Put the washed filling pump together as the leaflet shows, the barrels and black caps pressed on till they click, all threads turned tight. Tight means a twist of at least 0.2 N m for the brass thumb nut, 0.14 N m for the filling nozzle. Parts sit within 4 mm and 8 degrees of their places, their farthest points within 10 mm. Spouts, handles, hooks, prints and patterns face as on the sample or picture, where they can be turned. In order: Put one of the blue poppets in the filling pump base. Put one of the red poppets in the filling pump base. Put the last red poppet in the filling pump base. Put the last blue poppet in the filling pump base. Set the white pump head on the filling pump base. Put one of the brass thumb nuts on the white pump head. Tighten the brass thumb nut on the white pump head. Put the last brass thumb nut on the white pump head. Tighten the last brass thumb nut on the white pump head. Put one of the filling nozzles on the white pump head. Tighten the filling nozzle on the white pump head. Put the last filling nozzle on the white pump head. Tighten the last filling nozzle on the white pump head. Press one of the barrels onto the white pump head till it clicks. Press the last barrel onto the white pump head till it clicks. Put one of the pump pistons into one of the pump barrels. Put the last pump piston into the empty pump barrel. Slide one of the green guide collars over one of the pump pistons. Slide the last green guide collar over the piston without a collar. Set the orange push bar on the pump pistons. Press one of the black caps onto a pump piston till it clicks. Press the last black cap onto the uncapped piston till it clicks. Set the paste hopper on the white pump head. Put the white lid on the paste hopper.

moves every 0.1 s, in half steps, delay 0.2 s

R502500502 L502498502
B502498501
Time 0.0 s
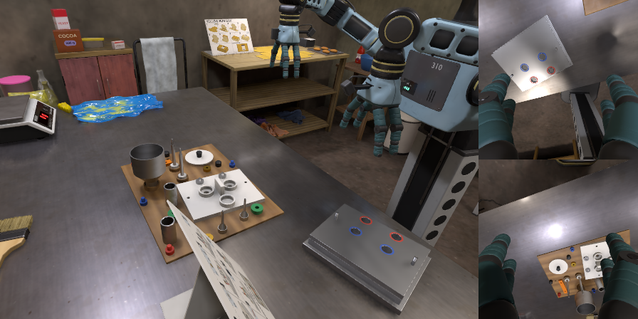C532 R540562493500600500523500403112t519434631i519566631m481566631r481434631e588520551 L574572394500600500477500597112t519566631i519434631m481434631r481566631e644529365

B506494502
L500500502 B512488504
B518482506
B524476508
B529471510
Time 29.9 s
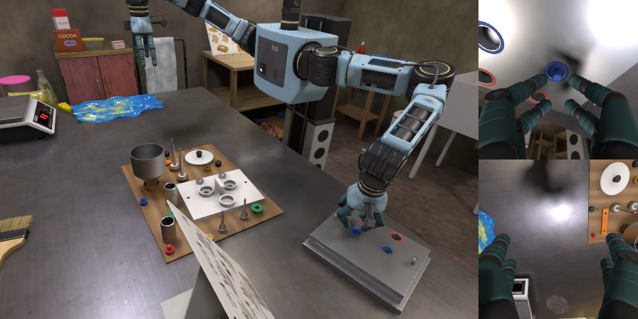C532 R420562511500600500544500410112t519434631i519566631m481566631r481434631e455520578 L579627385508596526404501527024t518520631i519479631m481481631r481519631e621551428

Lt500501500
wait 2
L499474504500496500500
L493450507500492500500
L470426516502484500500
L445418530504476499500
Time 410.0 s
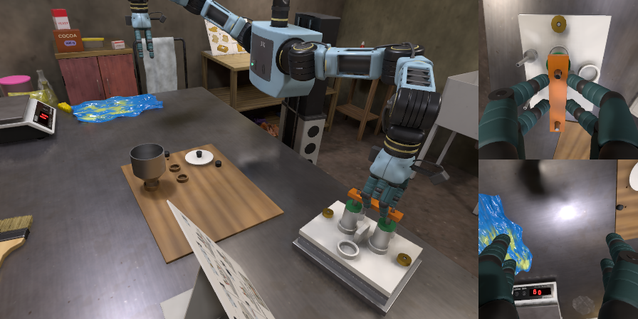C532 R412562539500600500534500406112t519434631i519566631m481566631r481434631e454521602 L580601370502600501426502433019t519517631i519482631m481482631r481517631e608543441

L503498504t500509500i500492500m500492500r500509500
Lt500506500i500494500m500495500r500507500
Li500497500r500504500
L500494502
L501476504500504500500
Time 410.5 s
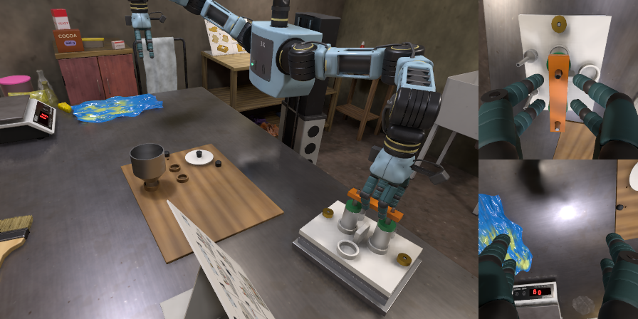C532 R412562539500600500534500406112t519434631i519566631m481566631r481434631e454521602 L581601370502600501426502433035t519525631i519474631m481475631r481526631e608543441

L497456506500512500500
L487444512502524502500
L472444518503534504500
L455456526505542503500
L440470532505544503500
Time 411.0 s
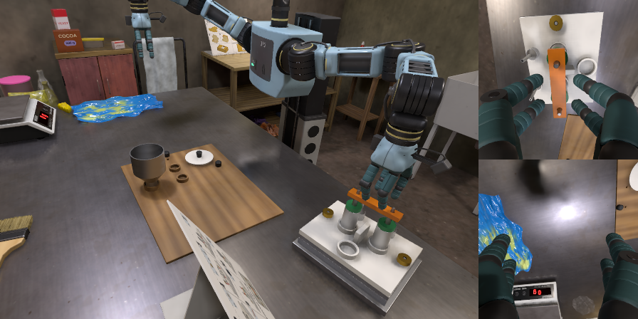C532 R412562539500600500534500406112t519434631i519566631m481566631r481434631e454521602 L578593372501600501418502442035t519525631i519474631m481475631r481526631e608541442

L428488536504544501500
L419500539504544501500e490512483
L411512542504544501500
L405520545505544503500
L399526546505544503500
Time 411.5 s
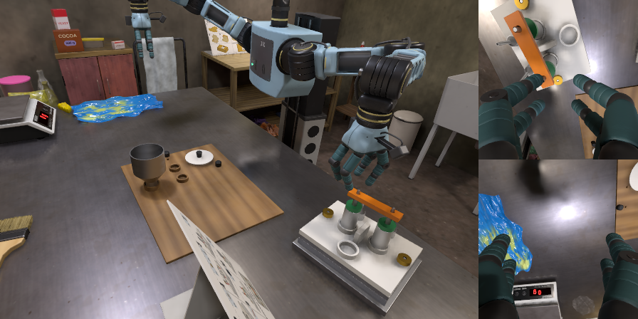C532 R412562539500600500534500406112t519434631i519566631m481566631r481434631e454520602 L562590379501600504404502474035t519525631i519474631m481475631r481526631e606542439

L398530548506544503500
L398532550506544501500
L402532554506544501500
L407532557504544501500
L412530562504544501500
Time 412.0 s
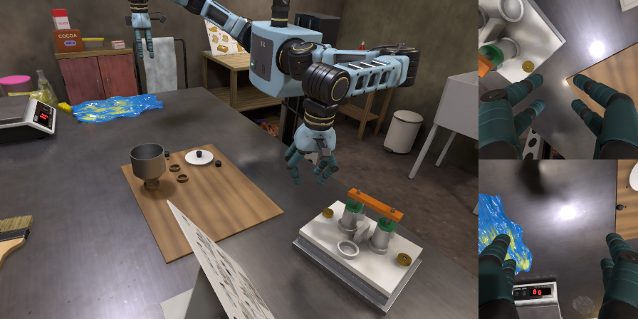C532 R412562539500600500534500406112t519434631i519566631m481566631r481434631e454520602 L539597390503600507400502508035t519525631i519474631m481475631r481526631e599543432

L418530568504544501500
L421532571504544501500e455520466
L427532574504544501500e455524468
L430532578506544499500
L437530583506544499500
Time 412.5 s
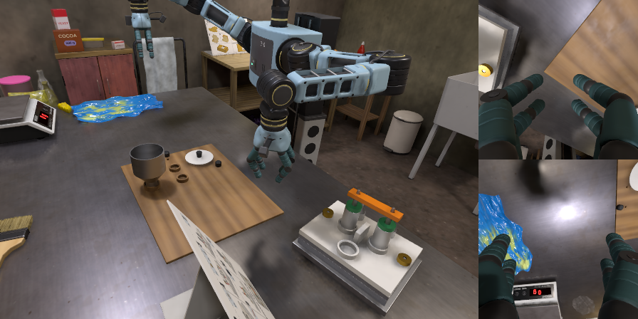C532 R412562539500600500534500406112t519434631i519566631m481566631r481434631e454520602 L520604404506599509409502541035t519525631i519474631m481475631r481526631e590547424

L441530589504544499500
L446530594504542499500
L451532600504542497500
L455532603504544497500
L458532607504544497500
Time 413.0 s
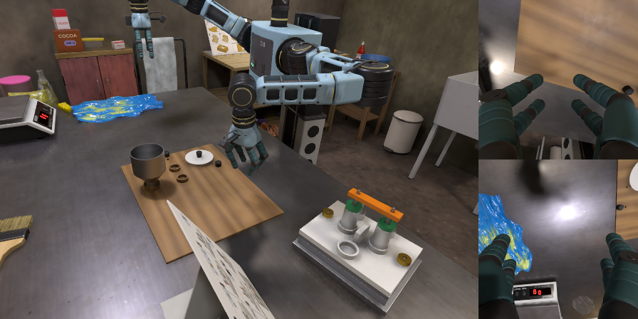C532 R412562539500600500534500406112t519434631i519566631m481566631r481434631e454520602 L507612424511599509428501569035t519525631i519474631m481475631r481526631e578551418

L460532608504544497500
L462532610506544497500
L464532610506544497500
L464534608504544497500
L464538604504544497500
